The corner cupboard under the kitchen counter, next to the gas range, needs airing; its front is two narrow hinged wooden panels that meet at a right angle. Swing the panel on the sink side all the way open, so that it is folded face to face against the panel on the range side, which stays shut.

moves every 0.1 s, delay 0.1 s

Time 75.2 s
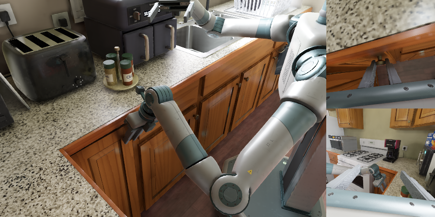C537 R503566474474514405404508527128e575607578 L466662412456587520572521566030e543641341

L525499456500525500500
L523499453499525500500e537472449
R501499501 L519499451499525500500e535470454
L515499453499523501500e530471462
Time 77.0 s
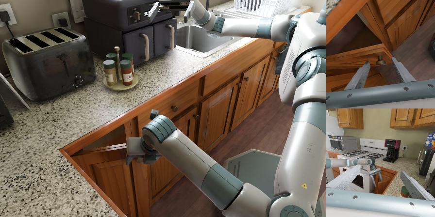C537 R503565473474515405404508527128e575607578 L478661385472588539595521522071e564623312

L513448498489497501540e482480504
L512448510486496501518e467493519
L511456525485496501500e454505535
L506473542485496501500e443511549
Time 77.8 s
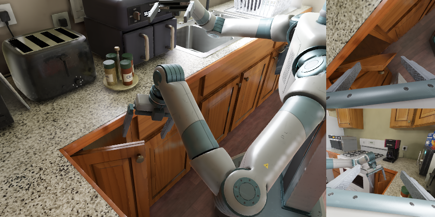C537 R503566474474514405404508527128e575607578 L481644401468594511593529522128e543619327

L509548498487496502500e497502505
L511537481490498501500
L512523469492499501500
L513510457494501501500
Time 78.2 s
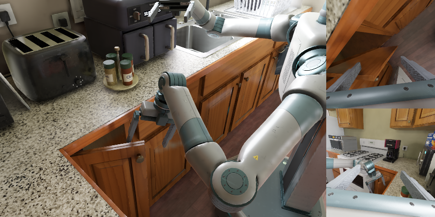C537 R503565473474515405404508527128e575607578 L484658401466594496592534521128e539618330

L513504446496502500500
L510501437497503500500
L505500432497504500500
L499499430497504500500
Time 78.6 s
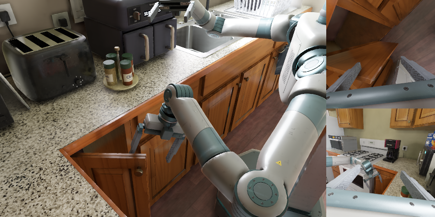C537 R503565473474514405404508527128e575607578 L487660384465594492592535517128e549612318

L493498430496504501500
L488498437
L485498447497502501500
L486498460498502501500
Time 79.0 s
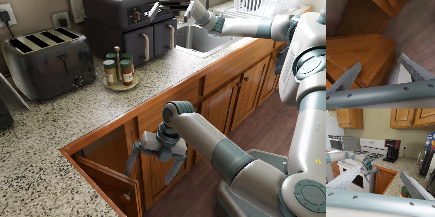C537 R503565473474514405404508527128e575607578 L485660365465593491592536512128e563599306

L489498472
L493498483
hold
L500499497499500500500
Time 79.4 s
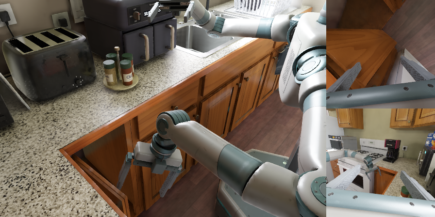C537 R503565473474515405404508527128e575607578 L481660354464593490592537510127e567593303

L500499498
hold
hold
L508495508
L517489518
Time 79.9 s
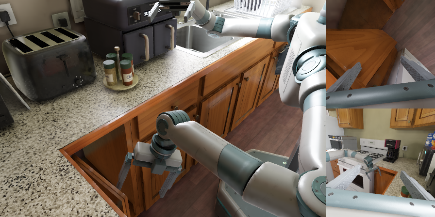C537 R503565473474514405404508527128e575607578 L481660354464593490593537509127e567593303

L529477530
L538465537
L543455539
L545452537
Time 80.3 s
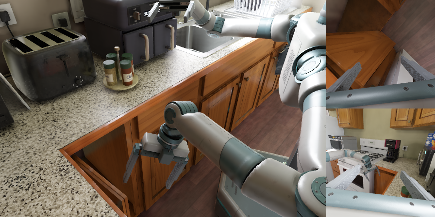C537 R503565473474515405404508527128e575607578 L487655361464593490592537510128e567593303

L540455532
L534462526
L523474516
L513485509
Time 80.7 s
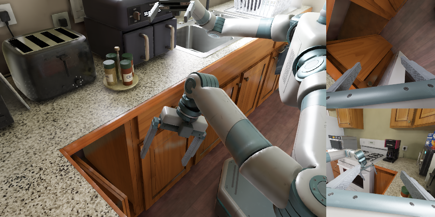C537 R503565473474514405404508527128e575607578 L500641372463592490592538510128e563594305

hold
hold
hold
hold
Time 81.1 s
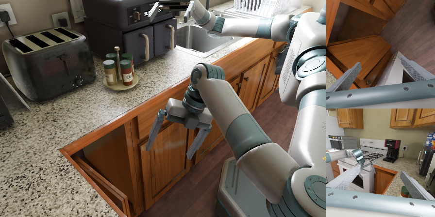C537 R503565473474515405404508527128e575607578 L503638374464593490592537510128e562595306

hold
hold
hold
hold
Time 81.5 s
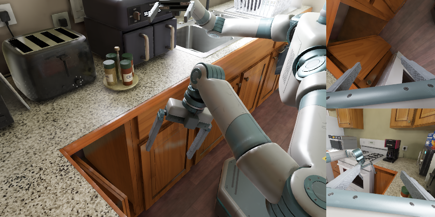C537 R503565473474515405404508527128e575607578 L503638374464593490592537510128e561595306

hold
hold
hold
hold
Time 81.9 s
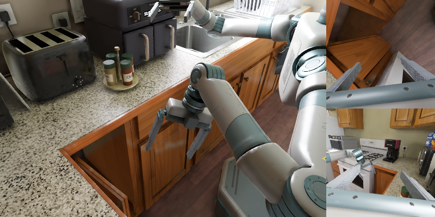C537 R503565473474515405404508527128e575607578 L503638374464593490592537510128e561595306

done
